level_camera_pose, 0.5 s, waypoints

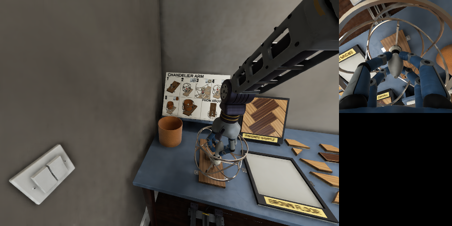R 206 396 361, 0 100 1, -79 0 61, 13, tips 19 -14 146, 18 15 145, -18 12 146, -18 -12 146. Base. Camera 590, 0 53 85, 100 0 0
R552599340500600501421500561013t500500500i500500500m500500500r500500500 B500500500

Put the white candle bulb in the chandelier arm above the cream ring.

R552599340500600500520500598000t499509496i502489496m502490496r502508496
